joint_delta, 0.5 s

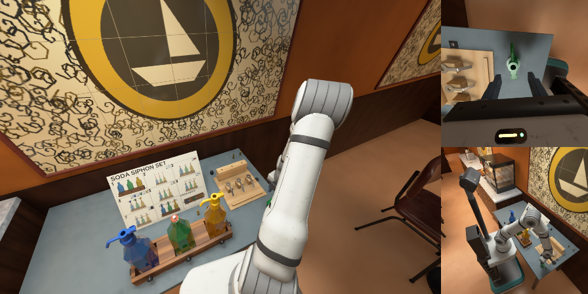R joints 40 33 126 0 20 32, 378 -271 863, 0 0 -100, -95 -30 0, 54. Torso joints 538. Base. Camera 5 126 1578, 73 -21 -65, -28 -96 0

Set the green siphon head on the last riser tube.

R503536492492470524500 B500500500
